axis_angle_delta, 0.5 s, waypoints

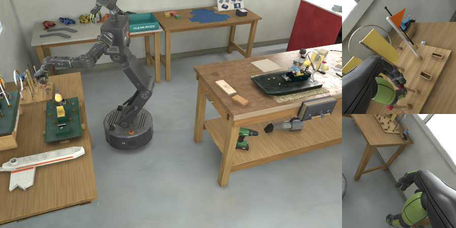R 303 -357 294, 0 1 -100, 58 82 1, 64, tips 15 7 124, 24 86 125, 6 87 126, -10 41 66, -21 39 59. L 467 493 119, 0 0 -100, -99 10 0, 6, tips 16 -34 124, 23 -54 125, 6 -57 126, -10 -40 64, -21 -39 58. Base. Camera -663 2154 1231, 8 -78 -62, -99 -10 1

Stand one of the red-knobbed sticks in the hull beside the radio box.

right position: 0.0 0.0 0.0; gripper: 6.5; thumb: 0.0 0.0 0.0; middle: 0.0 0.1 0.0; ring: 0.0 0.0 0.0; little: -0.1 0.0 0.0
left position: 0.1 0.1 2.3; gripper: 0.0; thumb: 0.1 -1.7 -0.6; index: -0.1 0.7 -0.2; middle: 0.0 1.0 -0.5; ring: 0.0 0.0 -0.6; little: 0.1 -0.1 -0.5
base: 0.0 0.0 0.0
